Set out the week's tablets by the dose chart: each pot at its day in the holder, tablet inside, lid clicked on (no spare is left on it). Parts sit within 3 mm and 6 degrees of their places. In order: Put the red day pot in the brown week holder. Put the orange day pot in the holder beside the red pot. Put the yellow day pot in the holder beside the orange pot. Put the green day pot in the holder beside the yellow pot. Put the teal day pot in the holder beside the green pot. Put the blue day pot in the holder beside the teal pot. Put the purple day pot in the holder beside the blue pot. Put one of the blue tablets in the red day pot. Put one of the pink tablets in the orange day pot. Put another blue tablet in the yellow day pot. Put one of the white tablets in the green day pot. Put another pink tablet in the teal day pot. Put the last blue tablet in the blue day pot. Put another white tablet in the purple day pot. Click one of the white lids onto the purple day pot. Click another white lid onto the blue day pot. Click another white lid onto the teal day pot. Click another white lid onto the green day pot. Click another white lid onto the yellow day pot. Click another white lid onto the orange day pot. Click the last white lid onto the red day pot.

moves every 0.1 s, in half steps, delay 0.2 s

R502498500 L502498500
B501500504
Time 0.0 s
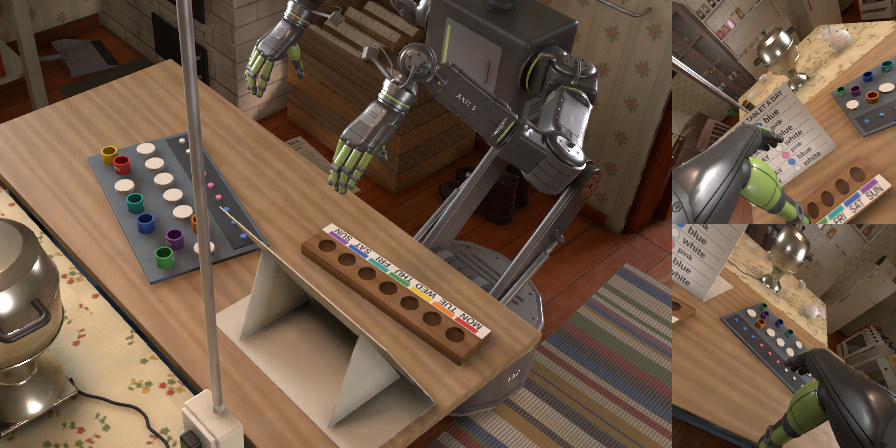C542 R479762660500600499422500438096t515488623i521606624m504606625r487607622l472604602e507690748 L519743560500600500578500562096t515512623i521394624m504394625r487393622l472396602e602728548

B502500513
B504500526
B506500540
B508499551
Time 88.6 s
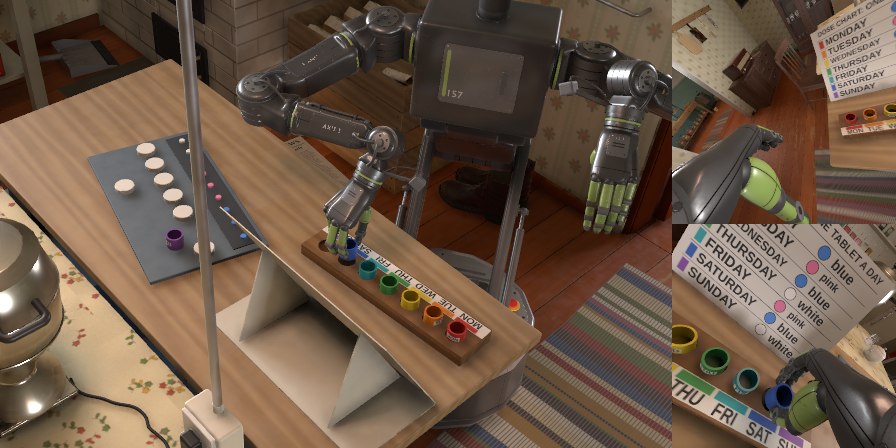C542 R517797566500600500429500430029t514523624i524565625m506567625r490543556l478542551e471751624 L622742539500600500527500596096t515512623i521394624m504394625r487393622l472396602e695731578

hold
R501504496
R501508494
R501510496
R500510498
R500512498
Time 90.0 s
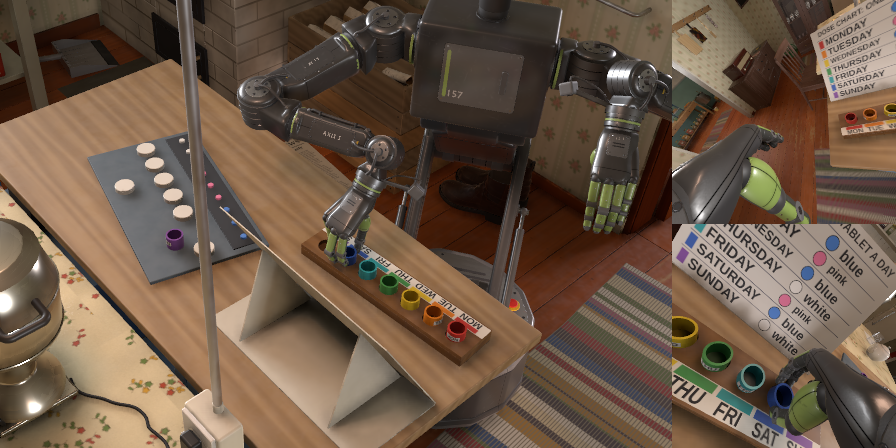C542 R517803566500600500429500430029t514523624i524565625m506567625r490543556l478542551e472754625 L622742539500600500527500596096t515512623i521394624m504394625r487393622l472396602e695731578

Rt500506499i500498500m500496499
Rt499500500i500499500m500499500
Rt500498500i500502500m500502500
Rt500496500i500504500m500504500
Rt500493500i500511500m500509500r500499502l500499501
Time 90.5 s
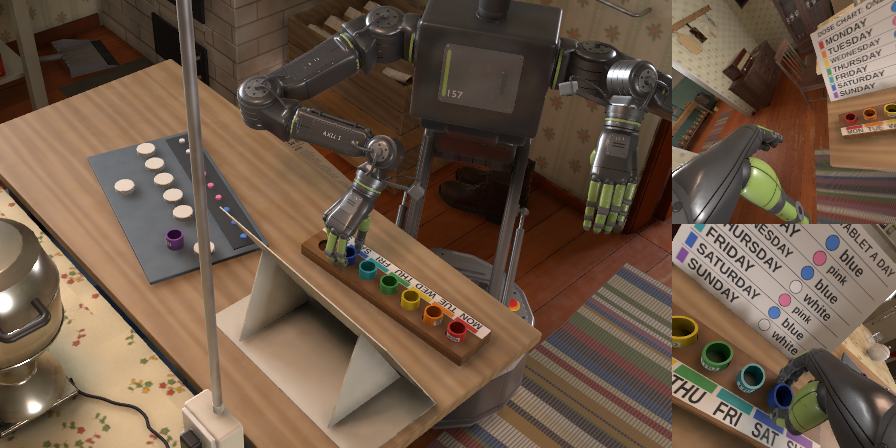C542 R517803566500600500429500430031t514521625i524566625m506568625r490543556l478542551e472754625 L622742539500600500527500596096t515512623i521394624m504394625r487393622l472396602e695731578

Rt501495500i500509500r500498504l501498505
Rt501498500r500499503l500499503
Rt501501500m500501500r500499506l501498504
R503496497l501498503
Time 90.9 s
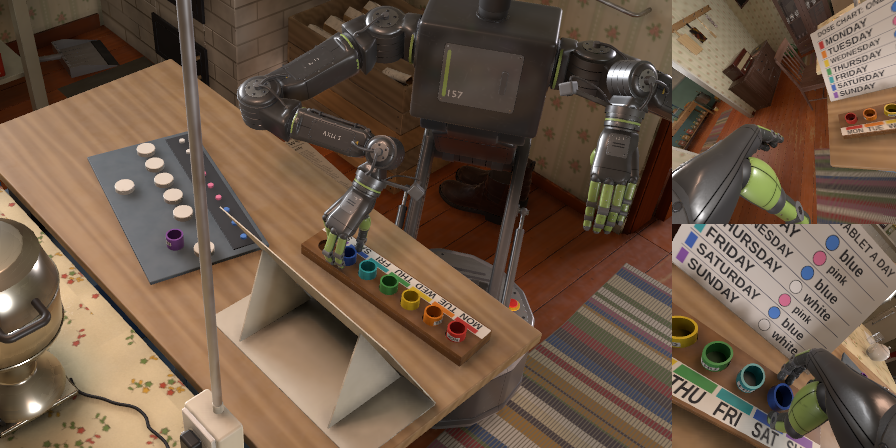C542 R517803566500600500429500430046t515516625i524576625m506577625r490541560l478540555e472754625 L622742539500600500527500596096t515512623i521394624m504394625r487393622l472396602e695731578

R502488499r500499505l501499503
R499476498r500500502
R494466499502502500500r500500502l500500502e490474506
R478466507502504500500
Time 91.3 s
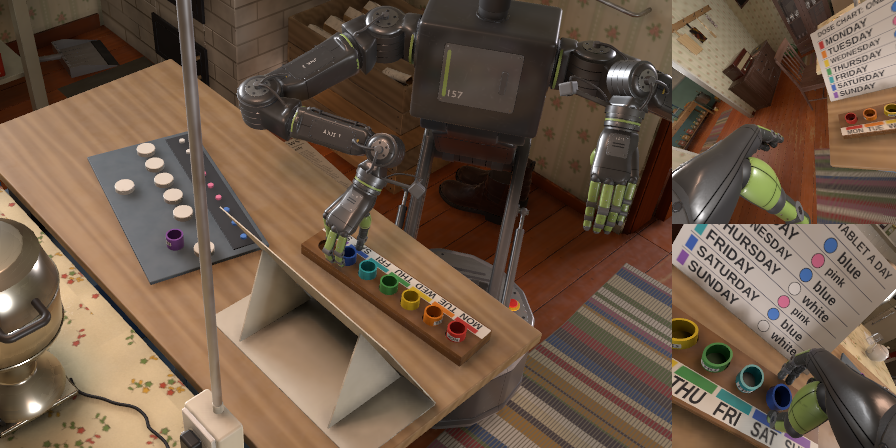C542 R517800566500600500429500430045t515517625i524576625m506577625r490540565l479539558e471752625 L622742539500600500527500596096t515512623i521394624m504394625r487393622l472396602e695731578

R452478517500506500500
R430490526500508500500
R412496531500510500500
R404500529500510500500
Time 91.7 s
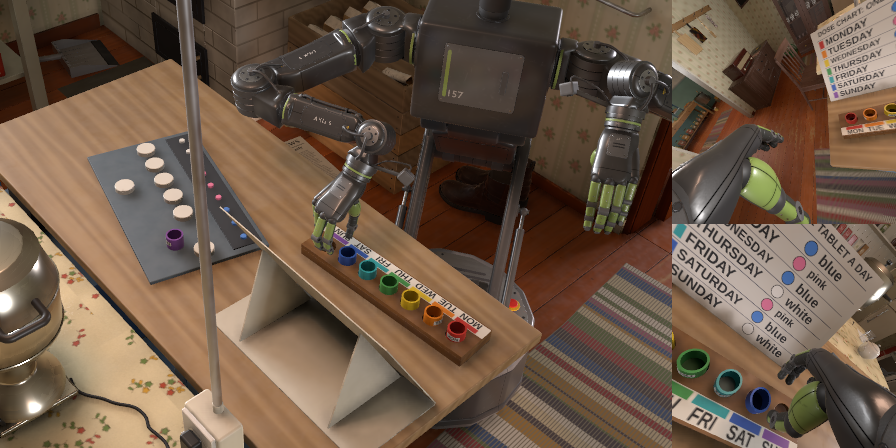C542 R507795569500600500426500433045t515517625i524576625m506577625r490540566l478539559e466748633 L622742539500600500527500596096t515512623i521394624m504394625r487393622l472396602e695731578

R399502524502510500500
R397502517501512502500
R396500511500512502500e483476576
R397502509500510500500
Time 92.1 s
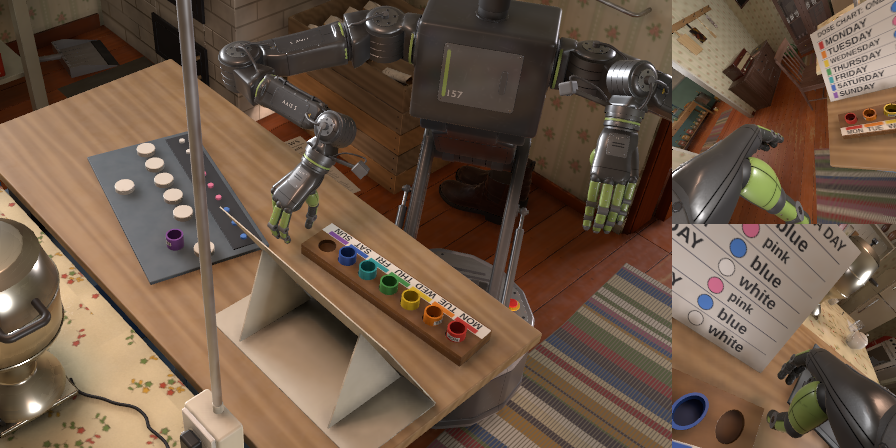C542 R485795575500600501421500439045t515517625i524576625m506577625r490540566l478539559e460745651 L622742539500600500527500596096t515512623i521394624m504394625r487393622l472396602e695731578

R395500507500510500500
R396502505500512500500
R396502503500512502500
R394500502500510502500
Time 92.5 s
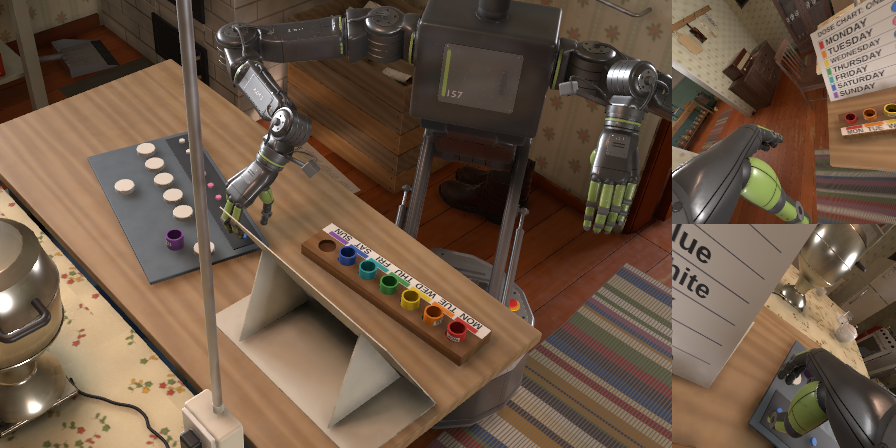C542 R461795578501600501416501446045t515517625i524576625m506577625r490540566l478539559e458742662 L622742539500600500527500596096t515512623i521394624m504394625r487393622l472396602e695731578

R394500502500510502500
R405502501500510500500
R418500500500510500500
R436500498500506502500
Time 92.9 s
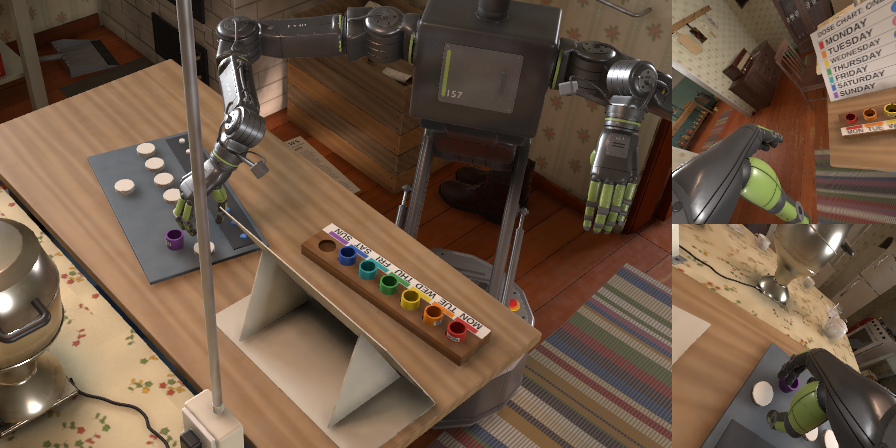C542 R439795579501600501412501453045t515517625i524576625m506577625r490540566l478539559e458741666 L622742539500600500527500596096t515512623i521394624m504394625r487393622l472396602e695731578

R457500497
R476500498
hold
hold
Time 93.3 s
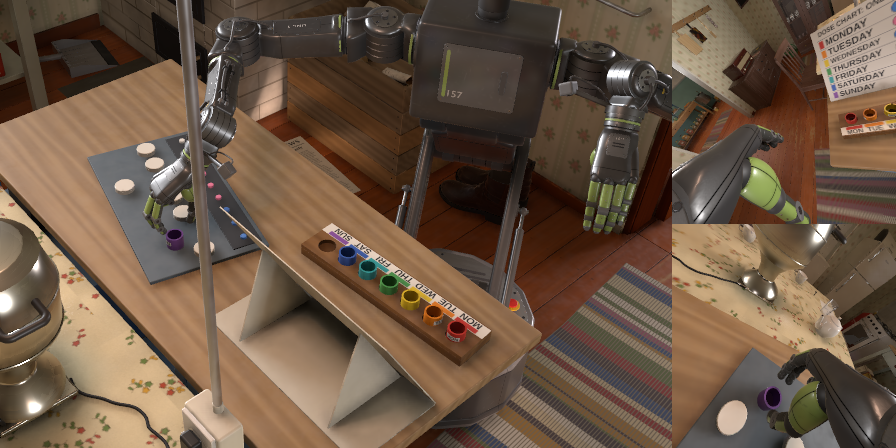C542 R428795579500600500411500455045t515517625i524576625m506577625r490540566l478539559e458741665 L622742539500600500527500596096t515512623i521394624m504394625r487393622l472396602e695731578

hold
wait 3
R501522496
R501542496
R501544496e500502500
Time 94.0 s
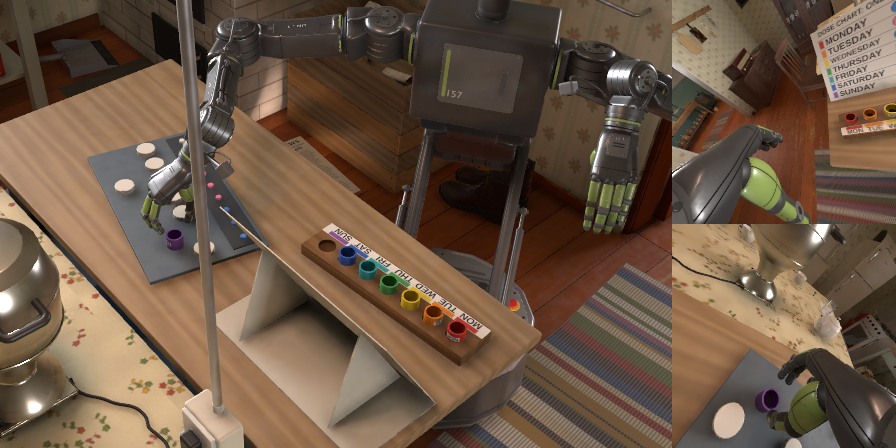C542 R428795579500600500411500455045t515517625i524576625m506577625r490540566l478539559e458742665 L622742539500600500527500596096t515512623i521394624m504394625r487393622l472396602e695731578

R500536498
R500522498
R502512499
hold
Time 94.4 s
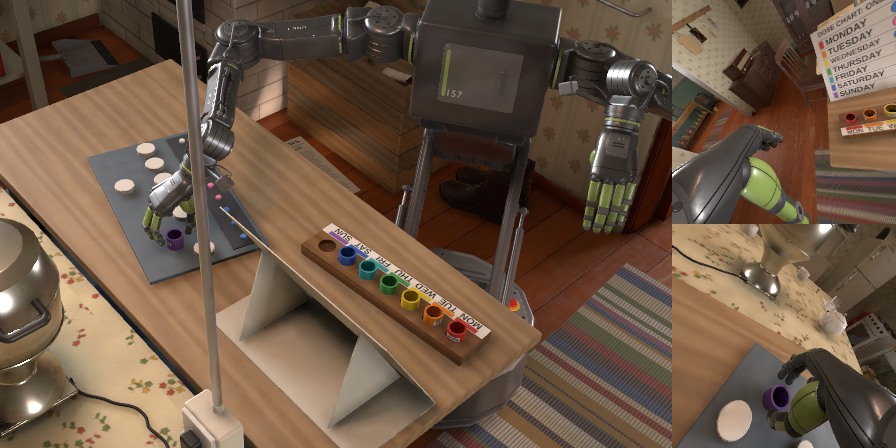C542 R427804579500600500411500455045t515517625i524576625m506577625r490540566l478539559e458743664 L622742539500600500527500596096t515512623i521394624m504394625r487393622l472396602e695731578

R500502498
hold
hold
Rt500506500i500495500m500495500
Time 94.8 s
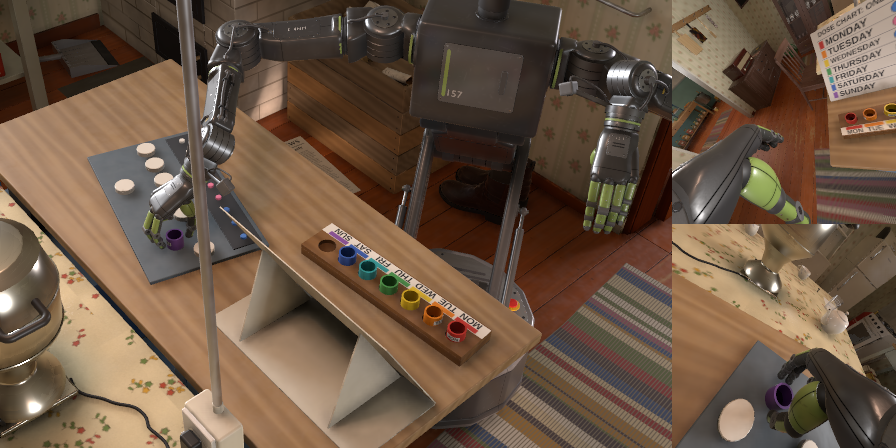C542 R427805579500600500411500455045t515517625i524576625m506577625r490540566l478539559e458743664 L622742539500600500527500596096t515512623i521394624m504394625r487393622l472396602e695731578

hold
Rt500506500i500495500m500495500
Rt500505500i500495500m500495500
Rt500505500i500495500m500495500
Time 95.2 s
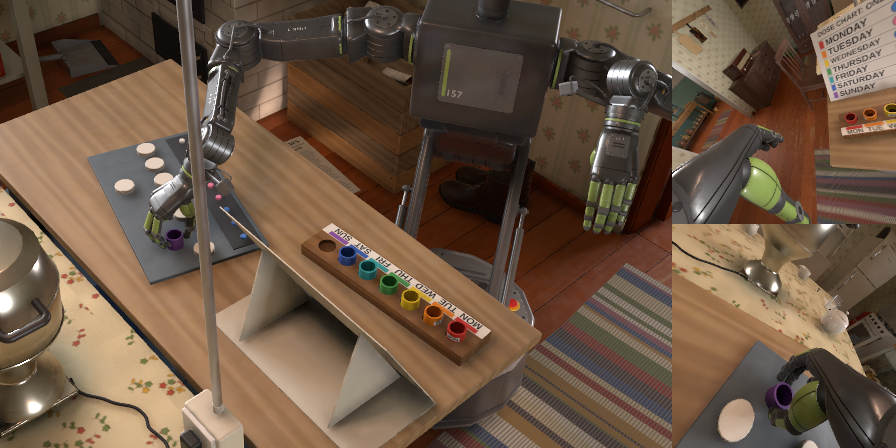C542 R427805579500600500411500455035t515522625i524572625m506572625r490540566l478539559e458743664 L622742539500600500527500596096t515512623i521394624m504394625r487393622l472396602e695731578

Rt500507499i499498500m500497499
Rt501520494i499493498m500492496r500500497l501501498
Rt502527491i498489497m500488495
Rt502521493i499491497m500489496r500500497l501501497
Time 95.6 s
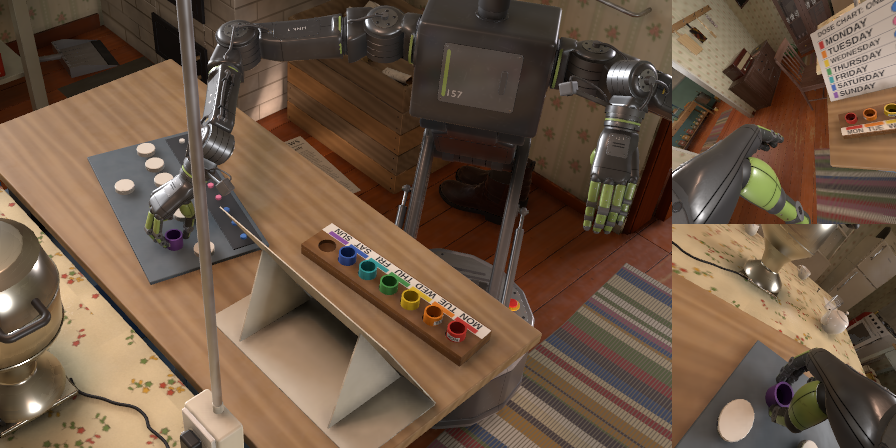C542 R427805579500600500411500455029t515525625i524569625m506570625r490540566l479539559e458743664 L622742539500600500527500596096t515512623i521394624m504394625r487393622l472396602e695731578

Rt501520494i499489497m500487496r500500497
Rt501518495i499490498r500500497l500500498
Rm499488497r500500497l500500498
Ri498491498m499489497r500500497l500500498
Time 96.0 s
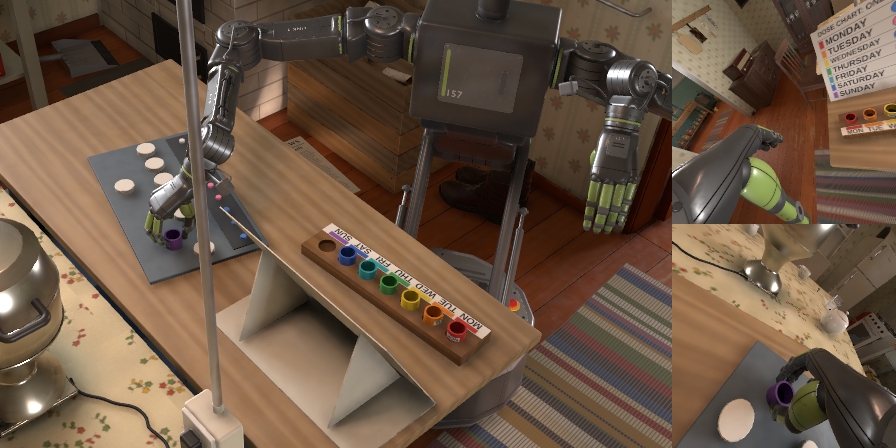C542 R427805579500600500411500455028t516526624i524568625m507570625r490540562l479540556e458743664 L622742539500600500527500596096t515512623i521394624m504394625r487393622l472396602e695731578

R502498499t501516496i499493498m500491497l500501498
R502490499t501514496i499494498m500492497r500501497l500501498
R501480496t501513497i499495499m500493498l500501498
R503466497t500512497l500501498
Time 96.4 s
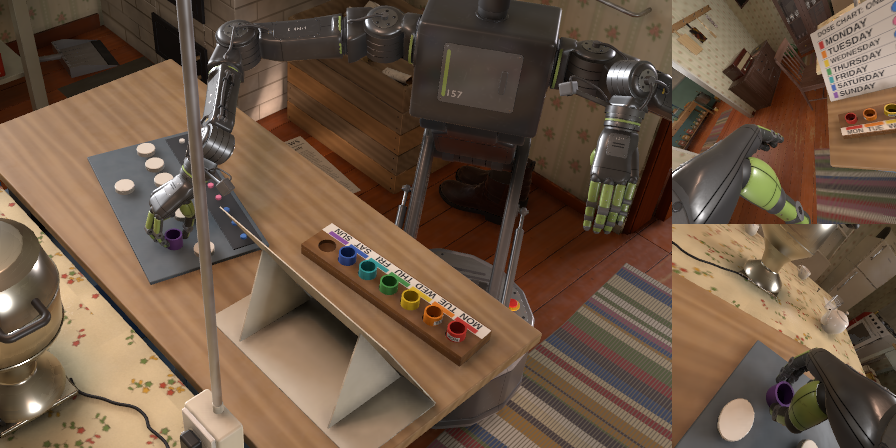C542 R427804579500600500411500455028t515526624i524568625m506569625r490541558l478541553e458743664 L622742539500600500527500596096t515512623i521394624m504394625r487393622l472396602e695731578

R507456498500496500500t501513497m500492498r500501499
R528452497500494500500
R553454495500492500500r499501499
R580468495502490500500
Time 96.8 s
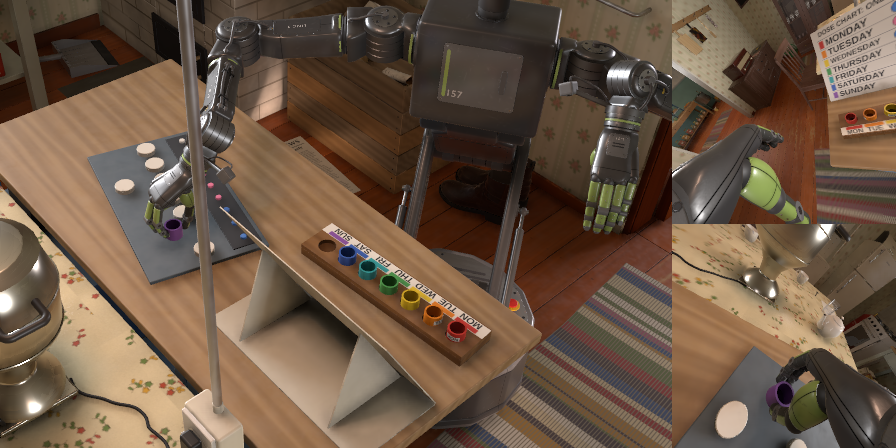C542 R430795578500600500412500453029t516525624i524568625m506569626r490542557l478542551e458741666 L622742539500600500527500596096t515512623i521394624m504394625r487393622l472396602e695731578

R600484494502488500500t500511497m500493497r500501499
R611494493500488498500i499495499
R613500493500488498500t500511498
R611502493500488498500t500514497m500493498e499498487
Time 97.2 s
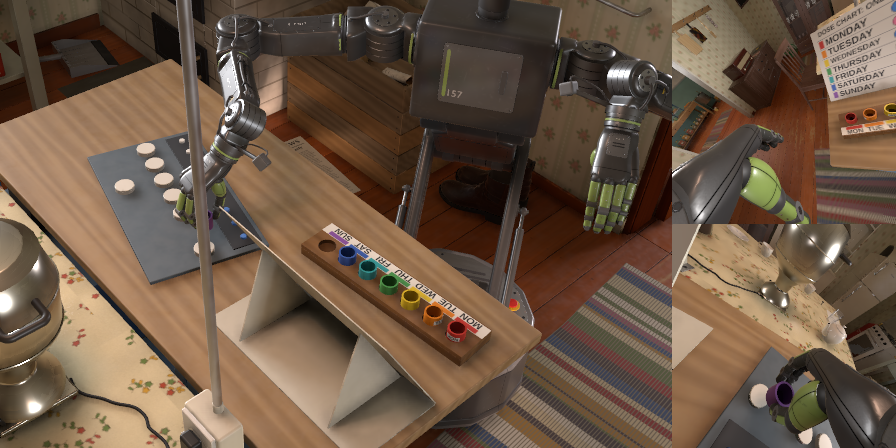C542 R450791578499600500416499446029t515525624i524568625m506569625r490543556l478542551e458741666 L622742539500600500527500596096t515512623i521394624m504394625r487393622l472396602e695731578

R611502493502488499500t501516496i499494498m500492497
R613500493502488500500
R613502493500488500500t501515496
R611502493500488498500
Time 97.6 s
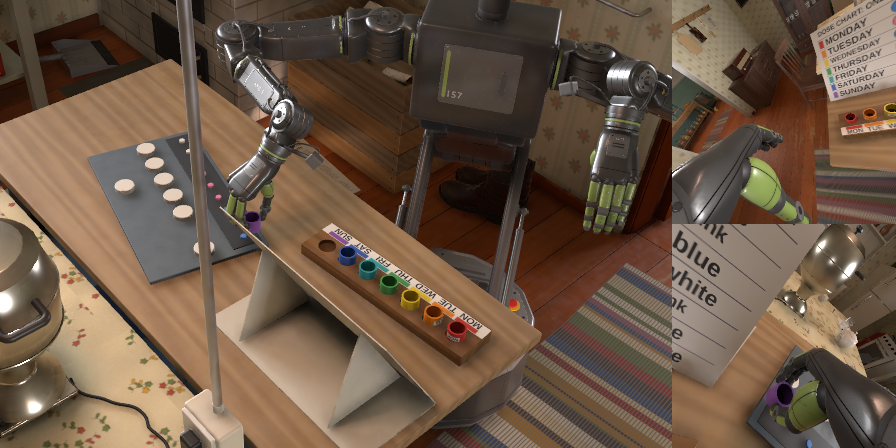C542 R475791577499600500421499438028t515525624i524568625m506569625r490543556l478542551e458742658 L622742539500600500527500596096t515512623i521394624m504394625r487393622l472396602e695731578

R609502494500488498500t501517496i499493499m500491498
R597504493502490499500m500491497
R582508494502492500500i499493498e512508453
R561518495500494500500t501516496
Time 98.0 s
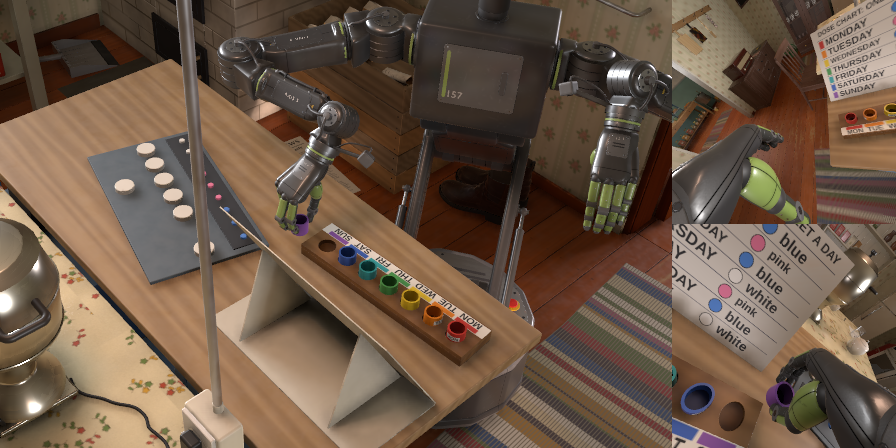C542 R498791576500600500427500432028t515526624i524568625m506569625r490543556l478542551e461745645 L622742539500600500527500596096t515512623i521394624m504394625r487393622l472396602e695731578

R540526496500496498500t501514496i499494498
R521528499t501514497m499492498
R509522498500498500500
R502512499t501516496
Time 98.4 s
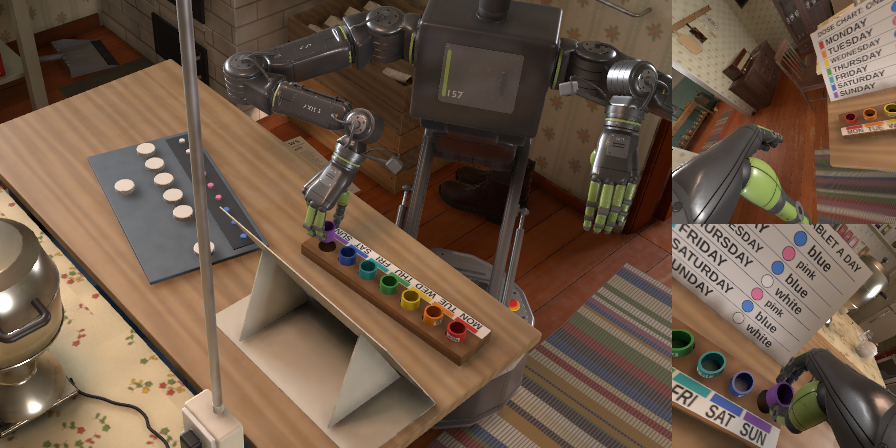C542 R507796576500600500429500430028t515525624i524567625m506569625r490543556l478542551e464748638 L622742539500600500527500596096t515512623i521394624m504394625r487393622l472396602e695731578

R500504498
Rt501515496
hold
Rt501514497i500495499
hold
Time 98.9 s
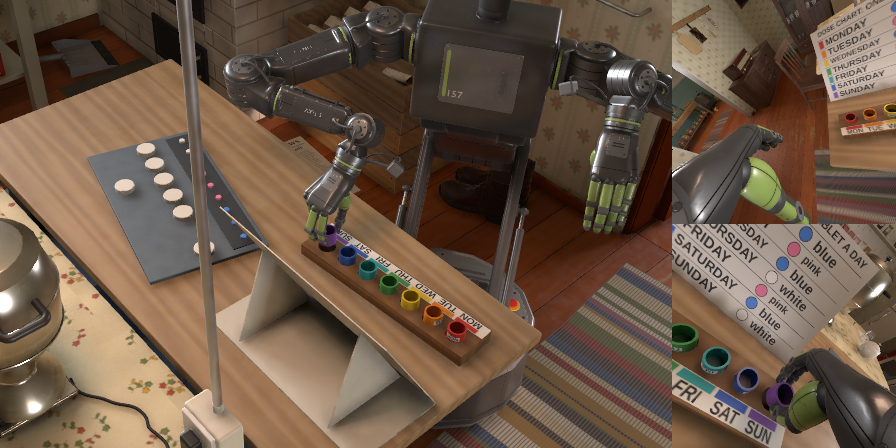C542 R507797576500600500429500429028t515525624i524568625m505569626r490543556l478542551e464749638 L622742539500600500527500596096t515512623i521394624m504394625r487393622l472396602e695731578

hold
hold
R503502497t500512497
R503504497
R503508497t500511497i499496499m501493497
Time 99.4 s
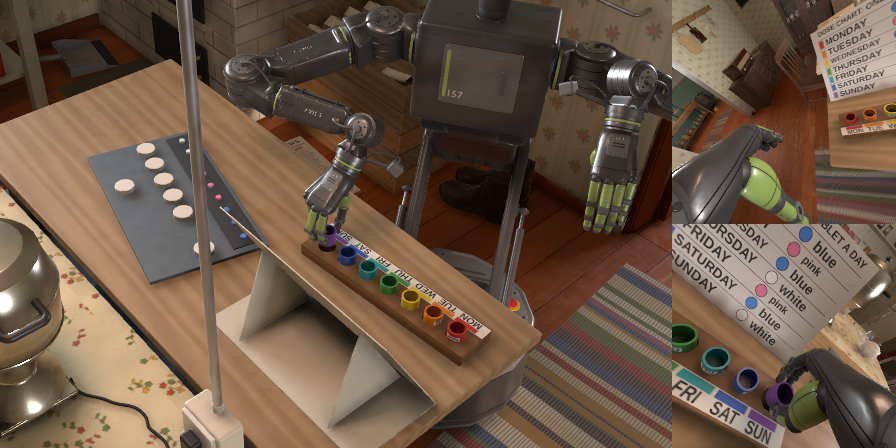C542 R507797576500600500429500429028t515526625i524568625m505569626r490543556l478542551e464749638 L622742539500600500527500596096t515512623i521394624m504394625r487393622l472396602e695731578

R503510497
R502512499
R500512498t501515497i499495499m500492498
R500512498t501518495i499493498m499490497
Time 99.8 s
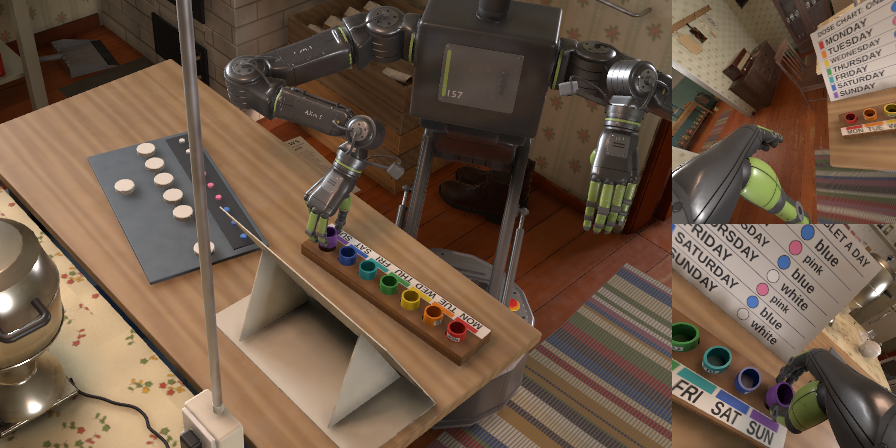C542 R507799576500600500429500429029t515525624i524568625m506569625r490543556l478542551e464750638 L622742539500600500527500596096t515512623i521394624m504394625r487393622l472396602e695731578

R500512498
R500512498t501516496
R502512499t501515496i499494499
R503510497
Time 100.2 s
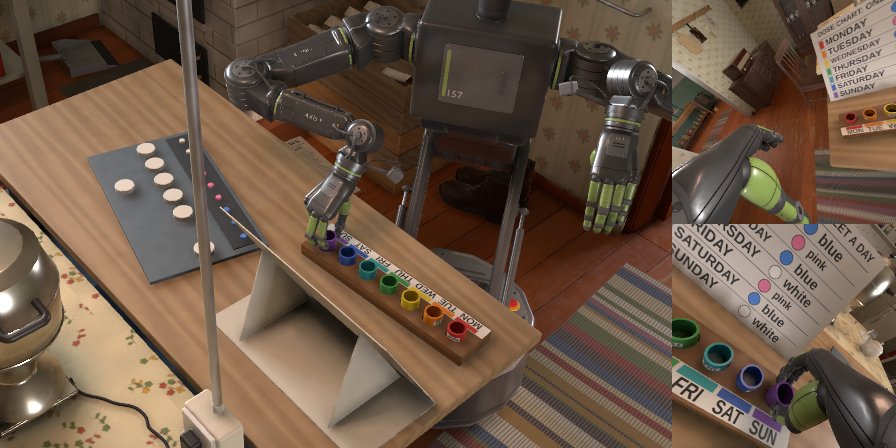C542 R507801576500600500429500429028t515526624i524567625m506569625r490543556l478542551e464751638 L622742539500600500527500596096t515512623i521394624m504394625r487393622l472396602e695731578

R501506496t500510498i499496500m501493498
Ri499496499
Rt500510498
Rt500510498i499497499m500494498
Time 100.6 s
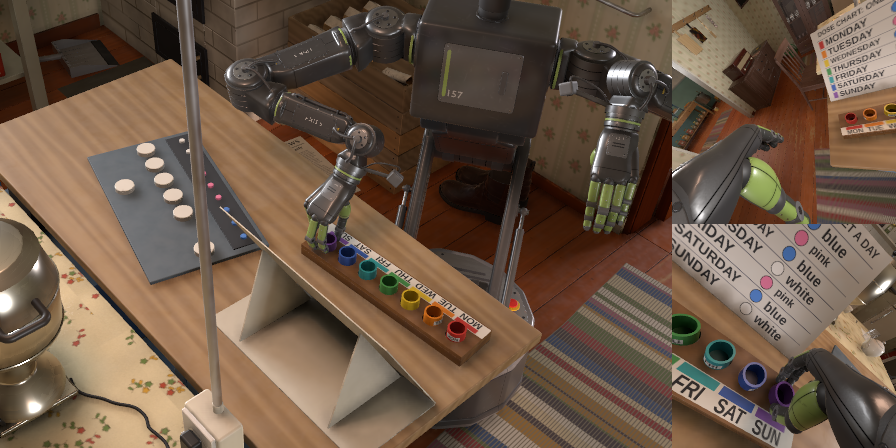C542 R507803576500600500429500429029t515525624i524568625m506569625r490543556l478542551e464751638 L622742539500600500527500596096t515512623i521394624m504394625r487393622l472396602e695731578

Rt500509498
hold
Rt500504499i500499500m500497499
Rt500499500i501500500m500501500
Rt500498500i500502500m500503500
Rt500496500i500505500m500504500
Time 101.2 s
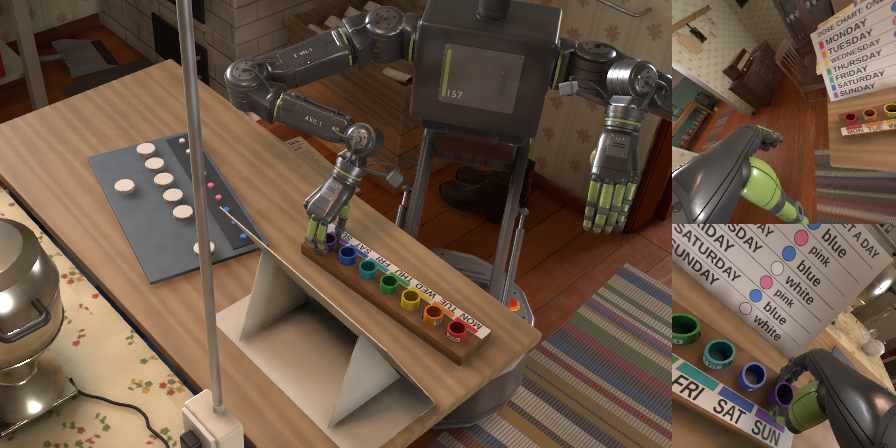C542 R507803576500600500429500429030t515524625i524568625m506570625r490543556l478542551e464751638 L622742539500600500527500596096t515512623i521394624m504394625r487393622l472396602e695731578

Rt500492500i499509500m500507500r500499502l500499502
Rt500494500i500507500m500505500r500499504l500499503
Rt500497500r500497505l501497504
Rr500499506l501499505
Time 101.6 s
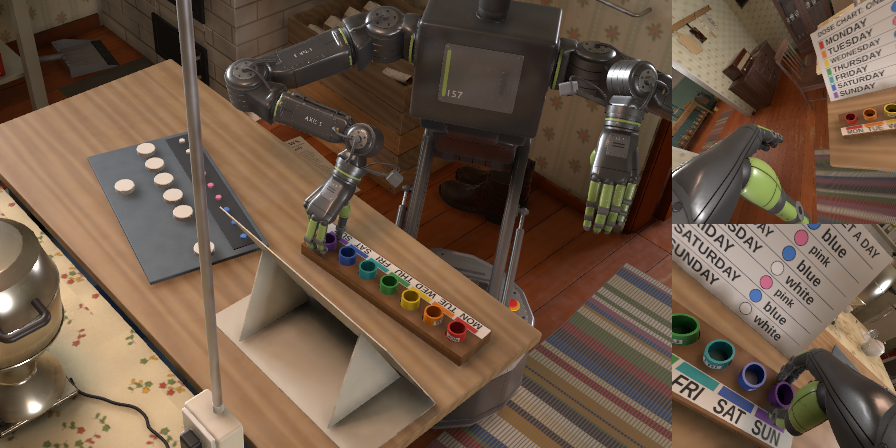C542 R507803576500600500429500429042t515518625i524575625m506576625r490542557l478541552e464751638 L622742539500600500527500596096t515512623i521394624m504394625r487393622l472396602e695731578

R502496499
R502488499r500500504l500500503
R501478496
R501470496r500500502l500500502
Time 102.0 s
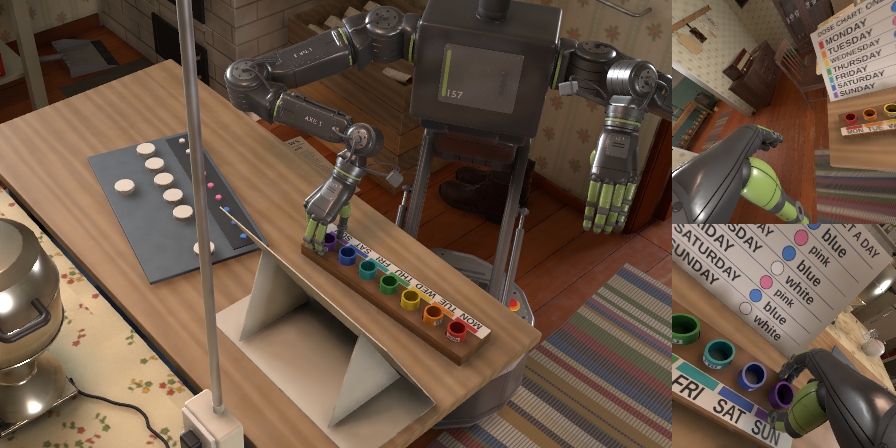C542 R507802576500600500429500429046t515517625i524577625m506577625r490541564l479539557e464751638 L622742539500600500527500596096t515512623i521394624m504394625r487393622l472396602e695731578

R497464505
R487458517
R484464521
R487478517e485478535
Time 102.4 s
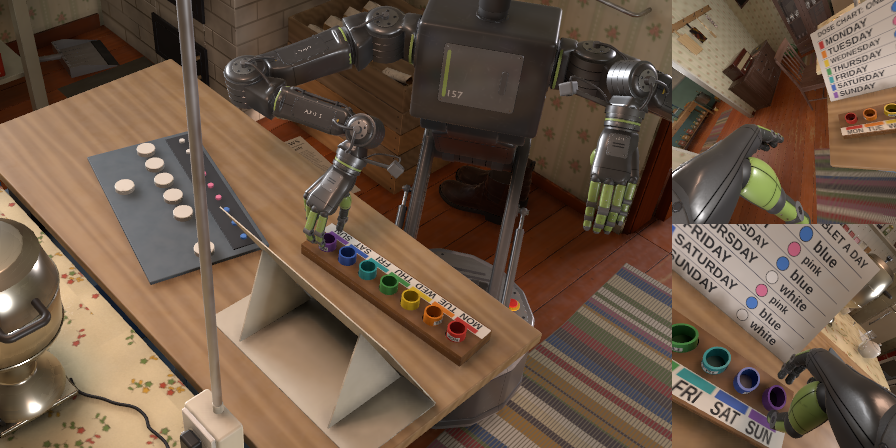C542 R506795577500600500429500429046t515517625i524577625m506577625r490541566l478539560e463748640 L622742539500600500527500596096t515512623i521394624m504394625r487393622l472396602e695731578

R493490511
R498498501
hold
hold
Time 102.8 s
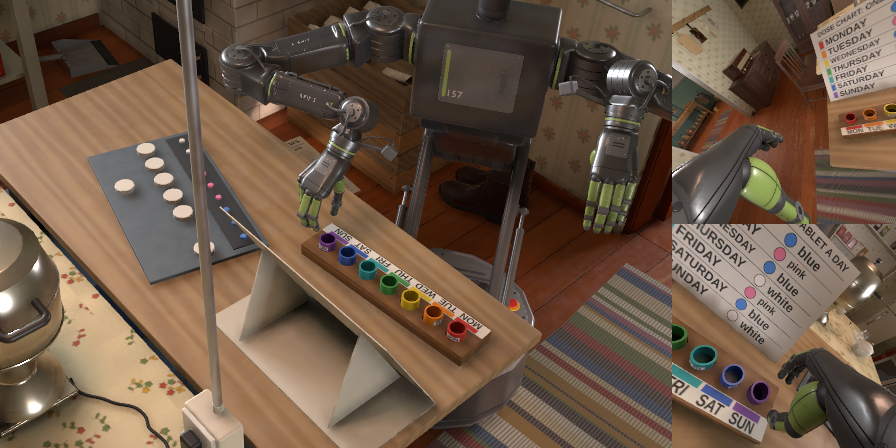C542 R504791581500600500429500429046t515517625i524577625m506577625r490541566l478539560e461745644 L622742539500600500527500596096t515512623i521394624m504394625r487393622l472396602e695731578

hold
Rt500499500i499502501m500498499
Rt500492501i498509502m499487493
Rt500482501i495518501m499472476
Rt500476499i493521499m499472462
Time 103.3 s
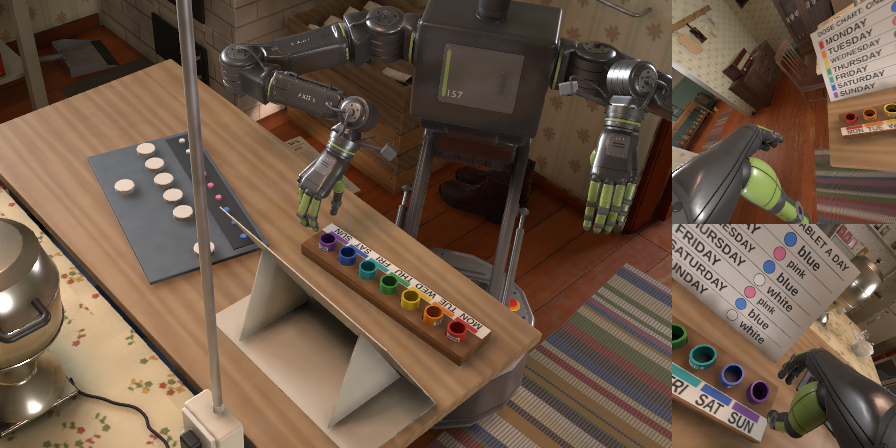C542 R504791581500600500429500429047t515515625i523581626m506573623r490541566l478539560e461745644 L622742539500600500527500596096t515512623i521394624m504394625r487393622l472396602e695731578

Rt500479497i494518497m498483463
Ri495512497m500493478
Ri498505498
Ri498502499m501499494
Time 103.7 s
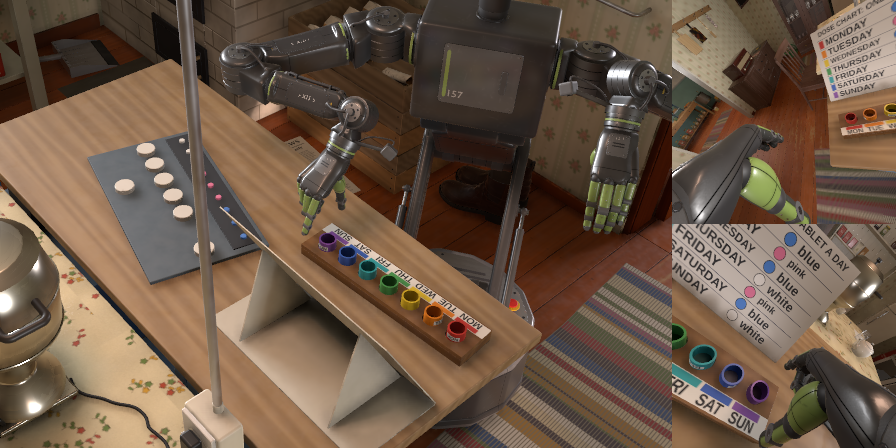C542 R504791581500600500429500429070t515489623i517604624m505544581r490541566l478539560e461745644 L622742539500600500527500596096t515512623i521394624m504394625r487393622l472396602e695731578

Ri499501500
R499500498t500511502i499490502
R485502500500504500500t500516500i500487501
R471502501500506500500t500516498i500488501
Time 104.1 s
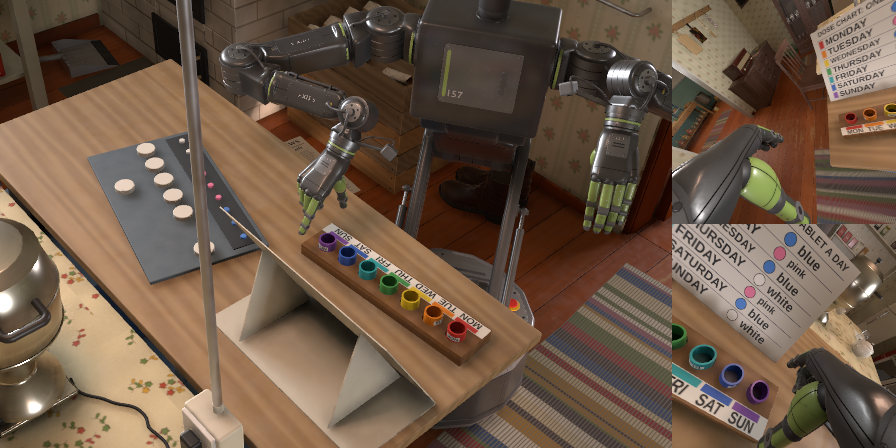C542 R504791581500600500429500429068t515490623i515602625m506543575r490541566l478539560e461745644 L622742539500600500527500596096t515512623i521394624m504394625r487393622l472396602e695731578

R452504502500510502500t500511492i500494498
R435506506500514502500t501512485i500491488
R419508509500516502500t501510486i501489483
R409508508500518502500t501512490i501490484
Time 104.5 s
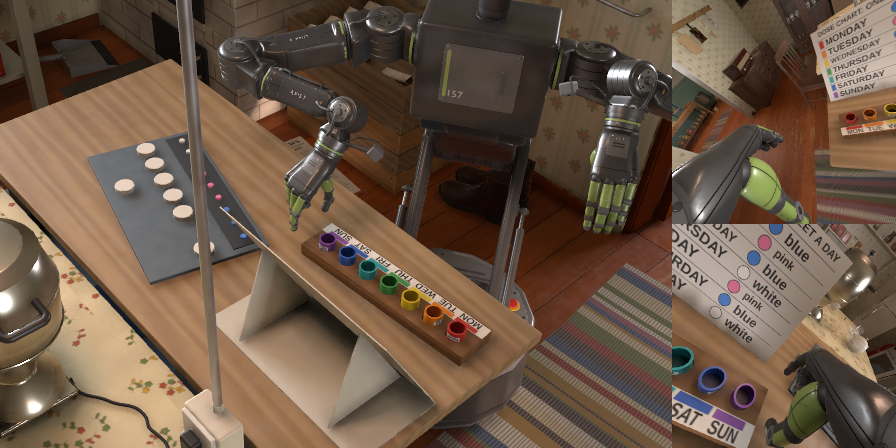C542 R493792582499600500424499435040t516510616i515587623m506543575r490541566l478539560e459744652 L622742539500600500527500596096t515512623i521394624m504394625r487393622l472396602e695731578

R405506509500518502500t501511496i501490493
R407508508499518504500t501512498i501489498
R420516507497518503500t501509500i502488500
R435524506498514501500i501495500
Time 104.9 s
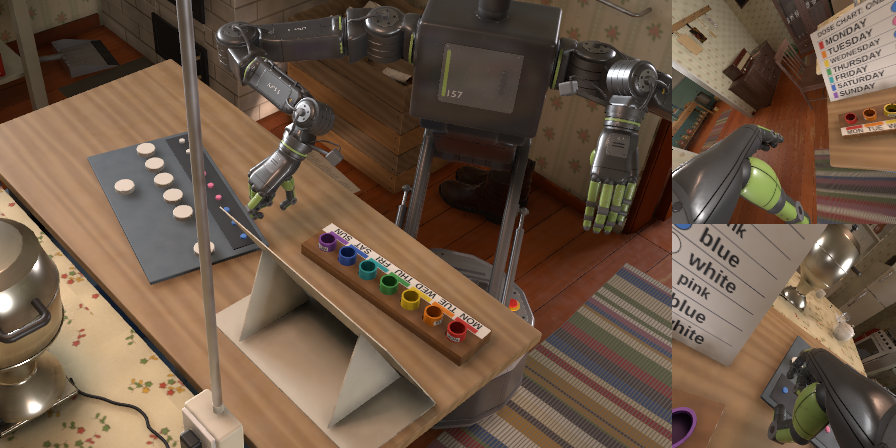C542 R472793584498600499416498446019t517524606i517572608m506543575r490541566l478539560e458742664 L622742539500600500527500596096t515512623i521394624m504394625r487393622l472396602e695731578

R458532504500512502500i500495500
R479536501500510502500t500499500i500499500
R494532499500506502500t500499498i501493497m500500498r500500499l501500499
R501520496500504502500t500500499i500498500m500501500r500499500l501500500
